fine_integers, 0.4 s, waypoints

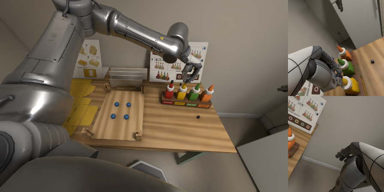R 538 -440 247, 0 0 -100, 100 0 0, 104, tips 9 -10 133, 25 112 135, 6 113 135, -11 113 131. L 595 -60 201, -1 0 -100, -50 86 0, 5, tips 17 -39 134, 26 -63 136, 7 -58 134, -12 -47 60. Base. Camera 129 23 533, 62 22 -75, 33 -94 0
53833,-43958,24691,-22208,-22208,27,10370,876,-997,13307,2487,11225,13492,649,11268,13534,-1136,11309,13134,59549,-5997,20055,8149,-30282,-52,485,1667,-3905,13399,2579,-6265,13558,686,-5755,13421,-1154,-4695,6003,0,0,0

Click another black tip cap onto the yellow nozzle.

53821,-43936,24709,-22199,-22203,21,10370,877,-993,13308,2491,11221,13493,655,11266,13535,-1140,11305,13136,60733,-6147,19772,8257,-30322,-33,0,1667,-5207,12996,2379,-5353,13252,660,-5372,13233,-1107,-4632,6014,8,-4,0
